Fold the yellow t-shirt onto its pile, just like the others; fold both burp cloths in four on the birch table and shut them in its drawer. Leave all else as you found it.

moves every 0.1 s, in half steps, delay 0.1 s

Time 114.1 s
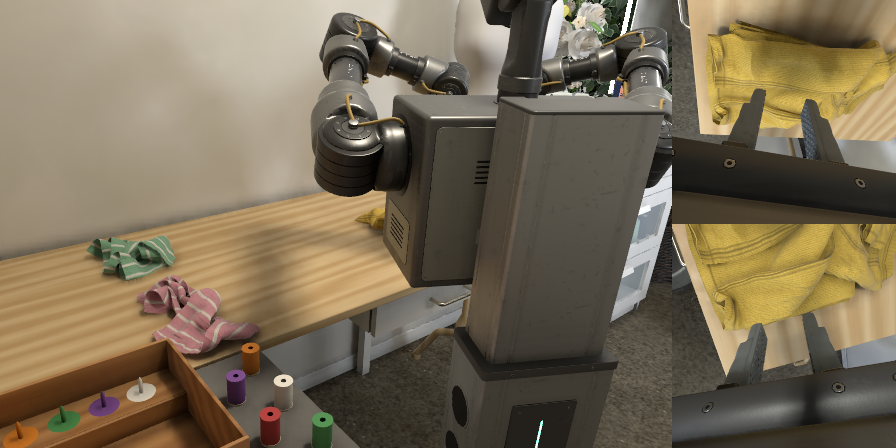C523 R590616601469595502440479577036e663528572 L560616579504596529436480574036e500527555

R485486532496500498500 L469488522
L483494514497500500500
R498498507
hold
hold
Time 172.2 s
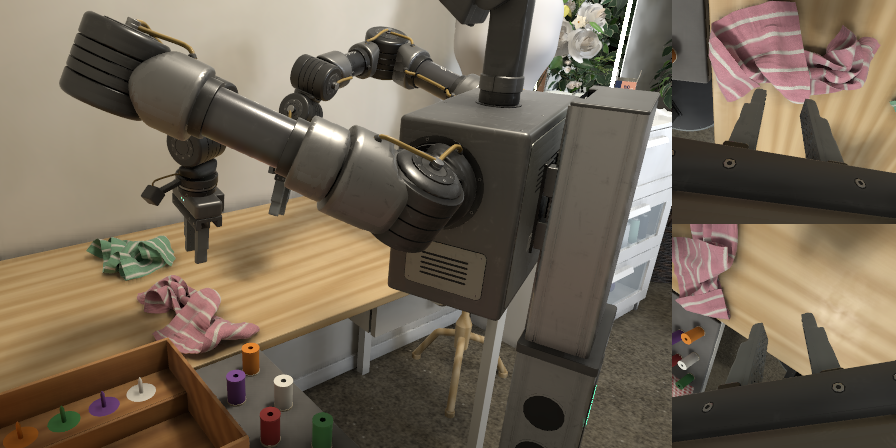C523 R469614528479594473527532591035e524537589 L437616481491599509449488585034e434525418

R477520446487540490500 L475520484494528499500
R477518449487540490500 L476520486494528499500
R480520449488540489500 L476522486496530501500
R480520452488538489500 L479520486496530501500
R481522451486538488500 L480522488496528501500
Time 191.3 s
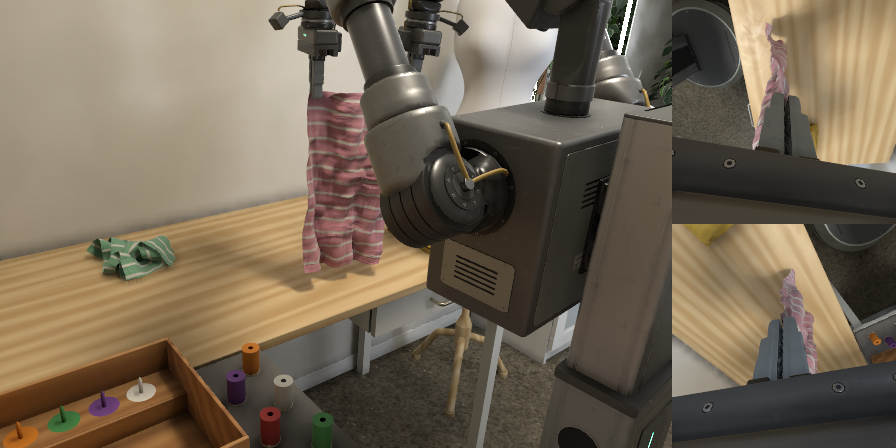C523 R538551552492600497530500405002e609485555 L489552534500600500467500594003e499487469

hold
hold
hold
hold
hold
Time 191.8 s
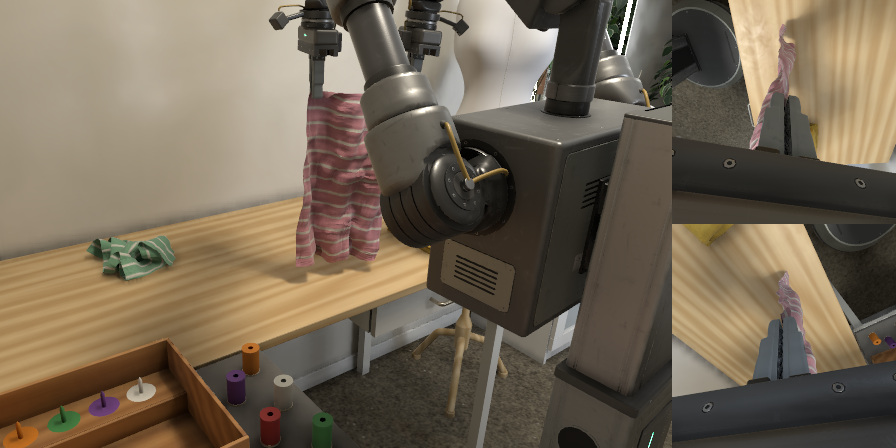C523 R538551552492600497530500405002e609485555 L489552534500600500467500594003e499487469

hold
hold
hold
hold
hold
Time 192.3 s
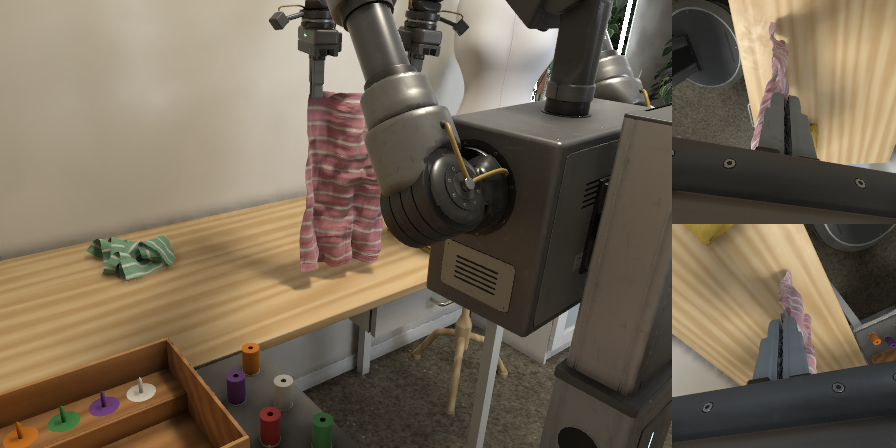C523 R538551552492600497530500405002e609485555 L489552534500600500467500594003e499487469

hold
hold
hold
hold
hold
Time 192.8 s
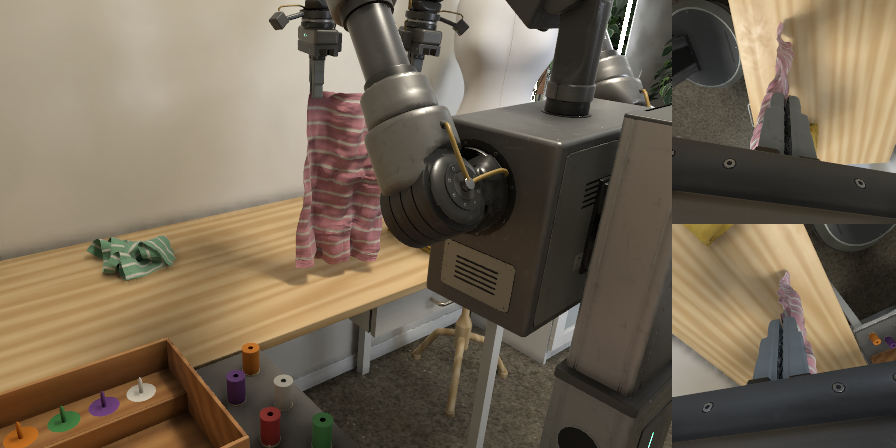C523 R538551552492600497530500405002e609485555 L489552534500600500467500594003e499487469

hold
R505494493 L505496491
R508488488499498498500e512488486 L512492480500498500500
R513484482e515482478 L517486471499498498500e502478468
R517482479499496498500e517482476 L520484464499498498500
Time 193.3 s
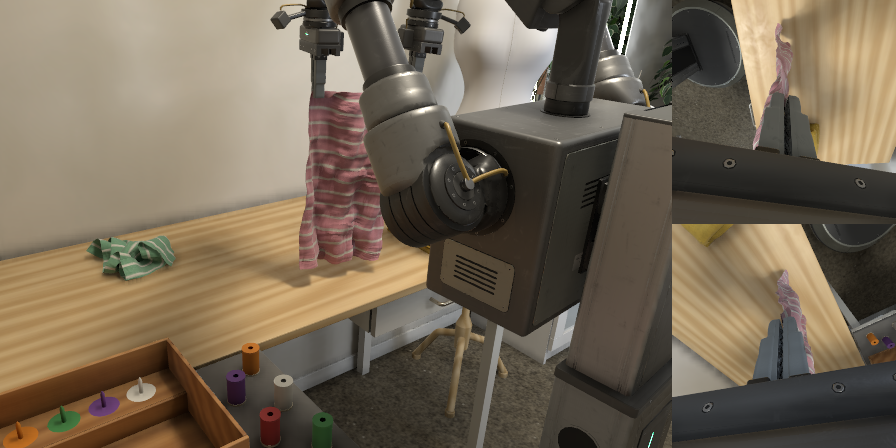C523 R540550550493600496531499405002e610483553 L491551532500600500466500594003e498486466

R518480478499496498500 L523482461497496500500
R519478479499496498500 L523484461497496500500
R518478478497496497500 L524484463496496498500
R520478477497496497500 L523482458
R520478474497496497500 L526482456499496498500e499480460
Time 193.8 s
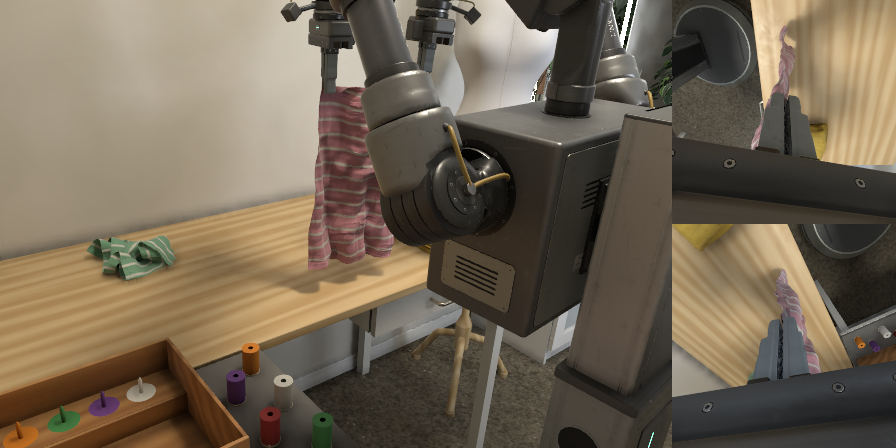C523 R544545545494600495534497406002e614480549 L496547523501600498463503593003e498481458

R520476471497496497500 L527482453497494500500e503476456
R522478470497494497500 L529482453496494498500e505478458
R523478471497494497500 L528484455496496498500e500484462
R523482474497494497500 L526486456497496497500e495490465
R520484474497494497500 L525488457496494498500e494492467
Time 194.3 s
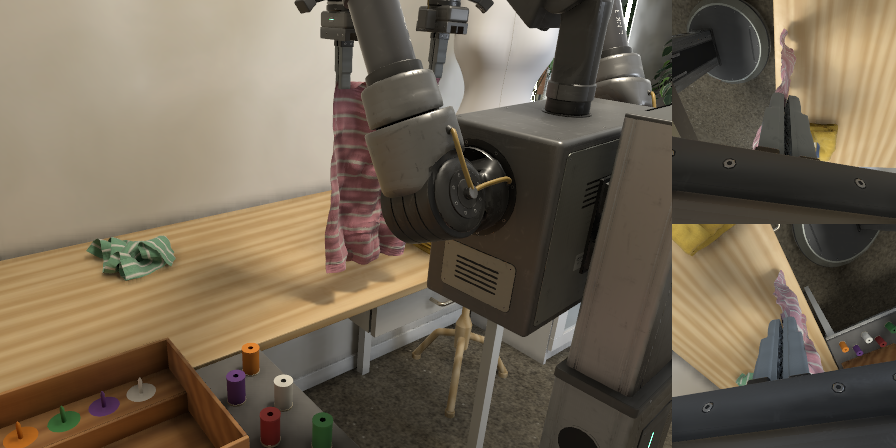C523 R549540538497600493538495408002e618478545 L503543512502600496460505591003e498477448

R520486474497494497500 L525490457495494497500e492492471
R520490474497494497500 L526494459496494498500e490494475
R521494475496494495500 L524498463496494498500e486498476
R520498477496492495500 L522502464496494498500e484502477
R518502478495492497500 L519506467495494497500
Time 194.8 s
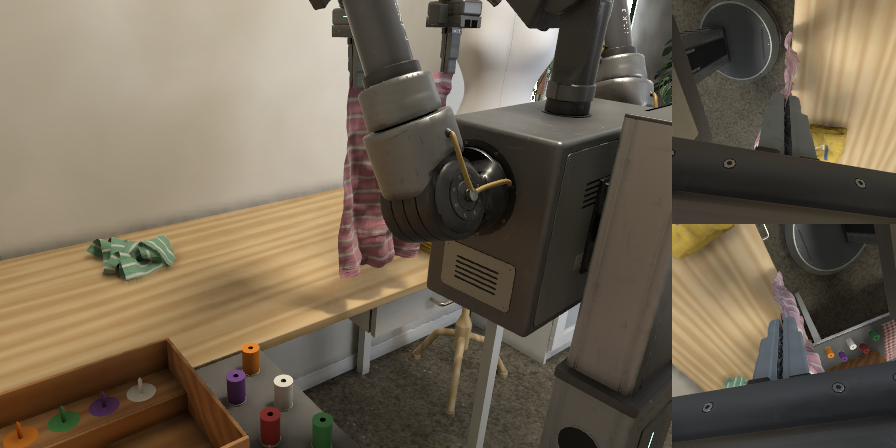C523 R554538532500600491543492410002e620476543 L509542502504600493455508589003e495476441

R515510480496494498500 L519512469495494497500
R515516480497494497500 L517518473496494498500
R513522484497494497500 L517524476496494498500
R512526486496492495500 L512530477496494498500
R510532487495492497500 L511534478497494497500
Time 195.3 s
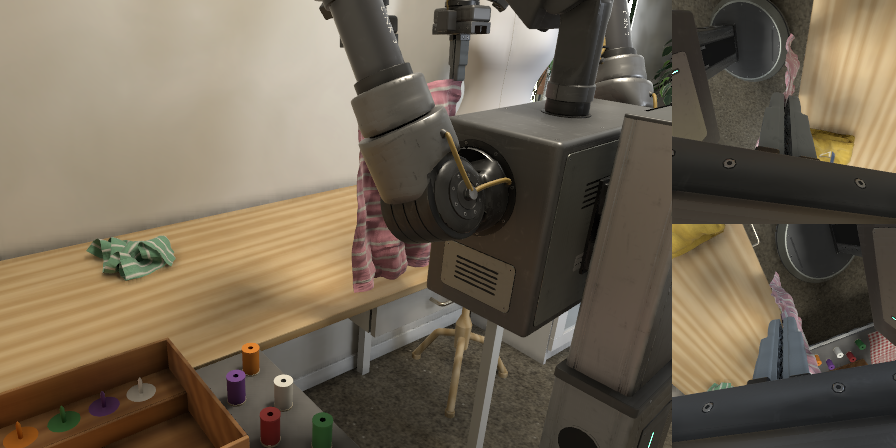C523 R558542528503599489548488413002e622479547 L513546496506599490451512586003e488478439

R508540488496494495500 L509540483497494497500
R507546489497494497500 L508546488496494498500
R507552492497494497500 L507552489496494498500
R506556495496494498500 L507558492496494498500
R505562496496494498500 L503562495497496497500e462530520
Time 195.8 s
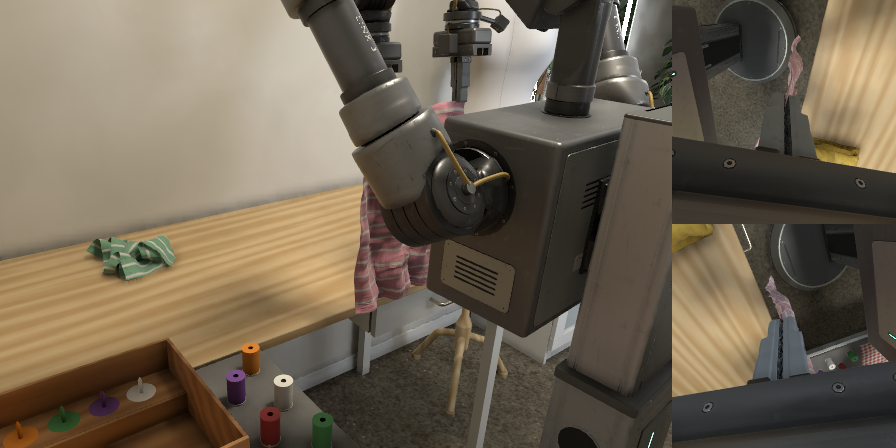C523 R559553526507599486552485416002e619484556 L515558493508599488447515583003e479485442

R503564497497494497500 L502566496496496498500e468530523
R500566500497494497500 L500566497496496498500e464538529
R500568500497494497500 L500568497496494498500e462546536
R498570501496494498500 L498570501497494497500e463546534
R500572503 L497572503
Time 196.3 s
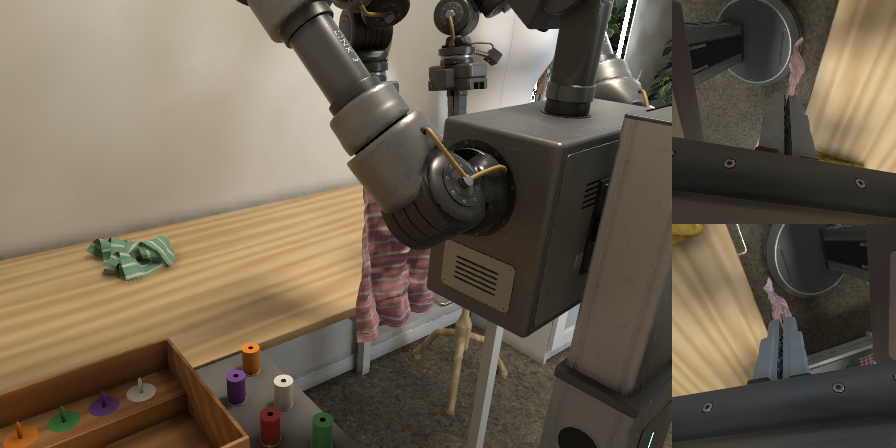C523 R560569526510598485556482419002e613492564 L515574492510598485444518581003e470494450

R498570504499496498500 L497570503499496498500
R498566504499496498500 L497566503
R497564503499496498500 L497562503497496500500
R500560503499496498500 L497560503
R498556504 L497556503499498498500
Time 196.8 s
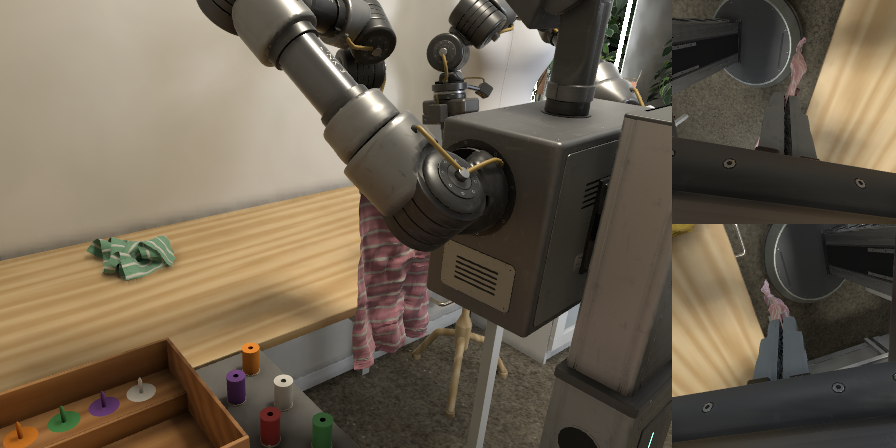C523 R559585526512598484558480421002e605500570 L514590493512598484442520579003e465504457

R498548504499498498500 L498548504499498498500
R498530501 L498530501
hold
hold
hold
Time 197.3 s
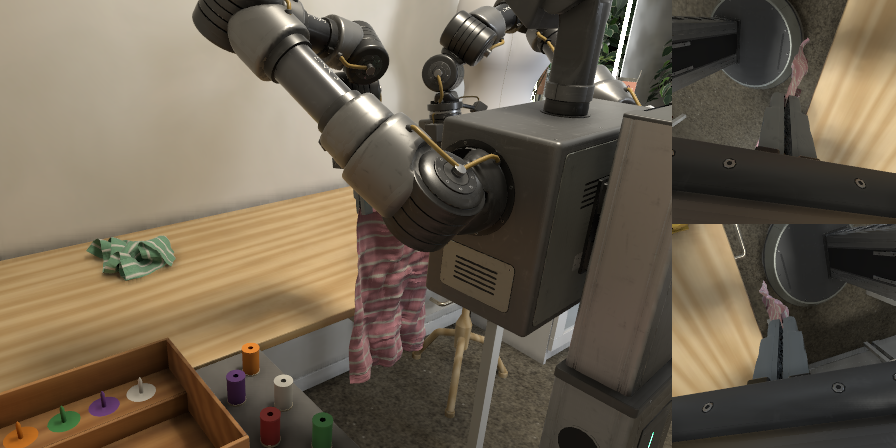C523 R559592527513598483559479422002e602504573 L514597493513598483441521578003e463508461

hold
hold
hold
hold
hold
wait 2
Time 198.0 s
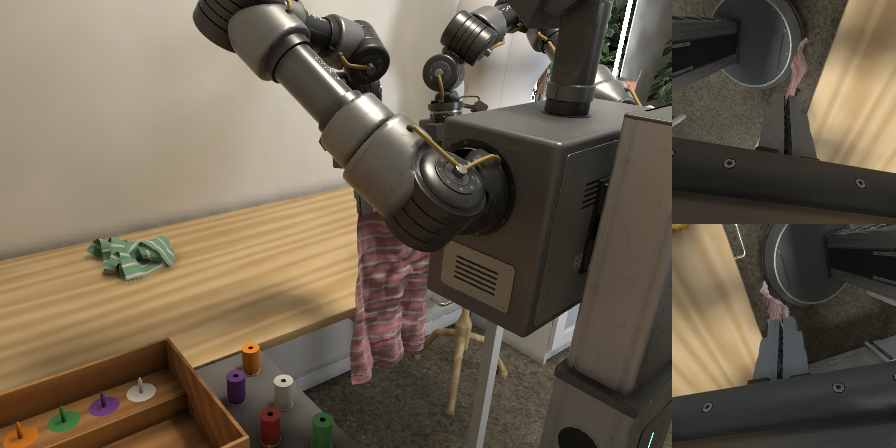C523 R559592527512598483558479422002e602504573 L514596493512598483441521578003e463508461

hold
hold
hold
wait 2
R497512505501500502500 L498512504501500502500
R495526509503500503500e490508503 L495524507504500502500e499506508
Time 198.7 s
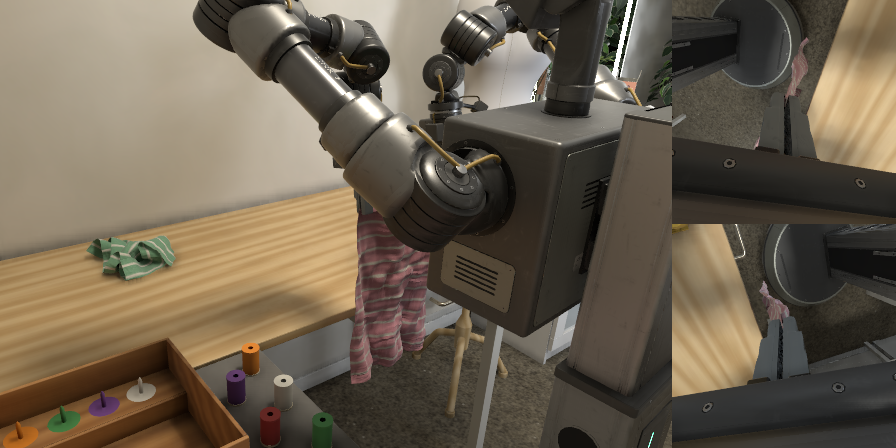C523 R559592527512598484559480421002e602505573 L514597493512598484441521578003e463509461

R493536513504500502500 L492532509505500503500
R490538513505498503500 L490534510505500503500
R488542514507498505500 L490536510505500503500
R490542516507500505500 L490538513505500503500
R489542519507500505500 L488538514507500505500
